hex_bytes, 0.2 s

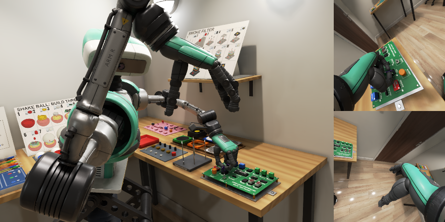R 54 101 471, 0 100 -1, 100 0 6, 96, tips 15 -12 123, 21 106 124, 4 106 125, -13 107 122, -28 104 102. L 187 449 897, -4 99 -9, -61 5 79, 0, tips 17 -36 105, 19 -56 106, 6 -44 68, -10 -41 62, -22 -40 56. Base. Camera 486, -2 21 98, 100 9 0

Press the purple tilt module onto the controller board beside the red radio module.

8008008008008008000008008008008008008008008008008008008008008008008117F97CC7E688D7D3DAB7FF8578037ED79880F80180783080080080E7FF80080F800800800
